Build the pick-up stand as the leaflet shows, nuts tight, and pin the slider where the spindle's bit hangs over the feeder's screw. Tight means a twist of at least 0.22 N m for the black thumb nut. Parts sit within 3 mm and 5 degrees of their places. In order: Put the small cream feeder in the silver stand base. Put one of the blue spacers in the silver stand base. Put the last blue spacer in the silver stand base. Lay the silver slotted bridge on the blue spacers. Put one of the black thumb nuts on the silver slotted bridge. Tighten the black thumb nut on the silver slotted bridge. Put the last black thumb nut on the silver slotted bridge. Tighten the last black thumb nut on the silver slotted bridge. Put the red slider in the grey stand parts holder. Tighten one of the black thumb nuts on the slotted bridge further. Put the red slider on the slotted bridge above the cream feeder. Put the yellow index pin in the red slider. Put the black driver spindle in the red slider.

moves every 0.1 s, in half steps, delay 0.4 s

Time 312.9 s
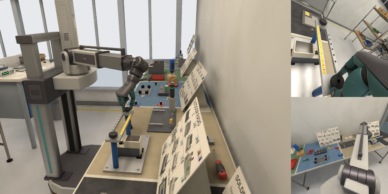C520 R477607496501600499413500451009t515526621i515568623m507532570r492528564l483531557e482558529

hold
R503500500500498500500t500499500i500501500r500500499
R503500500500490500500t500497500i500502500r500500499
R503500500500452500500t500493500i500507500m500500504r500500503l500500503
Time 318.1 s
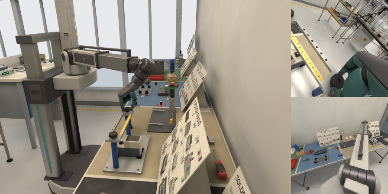C520 R477607496500600499401500486008t515527622i515568623m507532570r492529565l483531556e486558522

R501498502500392500500t500499500i501500500r500501500
R502498499500386500500t500497500i501501500
R503500500499386498500t500492500i500506500m500500503r500500503l500499503
R501500502499386498500t500493500m500501507r499500503l499500505
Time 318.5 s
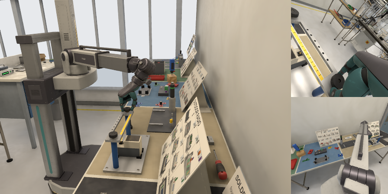C520 R477607496500600500409500458011t515525622i515571623m507532570r492528565l483531557e483558529

R501498502499386498500t500496500i500504500m499500509r499502509l499501510
R500498500499386498500i500501500m499502510
R500500500499386498500m500501506r500502506l500500503
R500500500499388496500m500503506r500501503l500501502
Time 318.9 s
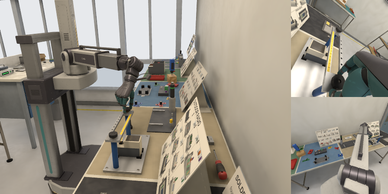C520 R477607496500600501469501405020t515519622i515576623m507532574r492529568l483531559e465558541

R500498500499388496500m500503504r500501502l500501504
R502498499500386497500m500501502l500501505
R502500499500386497500m500501502
R502500499500386497500t500501500i500498500
